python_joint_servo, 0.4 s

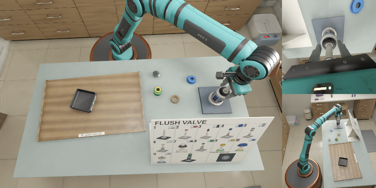R joints -7 22 66 0 92 -55, 869 96 1017, 1 0 -100, -88 48 -1, 54. Base. Camera 868 -363 1688, -31 20 -93, 60 80 -3
arm.servo_j([-0.120, 0.380, 1.145, -0.004, 1.606, -0.952])
arm.gripper.move(0.054)
base.move(0.000, 0.000, 0.000)

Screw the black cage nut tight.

arm.servo_j([-0.119, 0.382, 1.142, -0.003, 1.612, -2.042])
